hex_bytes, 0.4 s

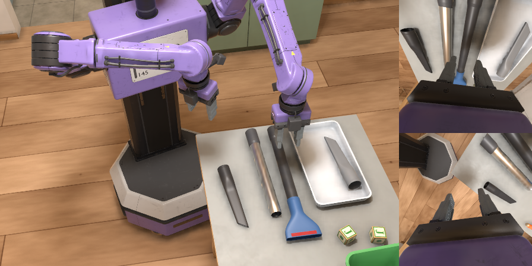R -22 909 851, 8 99 11, 83 0 -55, 56. L 215 979 789, 2 99 -13, 99 0 12, 42. Base. Camera 1111, -2 76 64, 100 3 0

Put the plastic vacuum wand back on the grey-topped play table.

done
